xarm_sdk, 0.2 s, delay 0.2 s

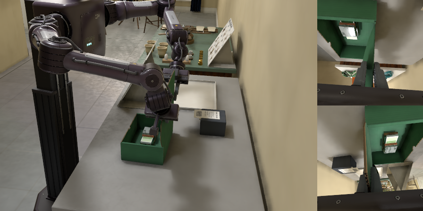R 543 -189 968, -13 69 -71, -98 -18 0, 3. L 498 9 967, 12 -70 -71, 99 17 0, 14. Base. Camera 911 -1202 1546, -33 84 -44, 93 37 2
right.set_servo_cartesian([542.9, -189.2, 967.7, 179.8, 44.9, -79.8])
right.set_gripper_position(22)
left.set_servo_cartesian([498.1, 8.7, 967.3, -179.9, 44.9, 99.7])
left.set_gripper_position(108)
base.move(0.0, 0.0, 0.0)

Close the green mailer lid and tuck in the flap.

right.set_servo_cartesian([543.1, -187.2, 968.0, 180.0, 45.0, -80.1])
right.set_gripper_position(3)
left.set_servo_cartesian([507.7, 7.5, 967.0, -179.8, 44.8, 97.2])
left.set_gripper_position(97)
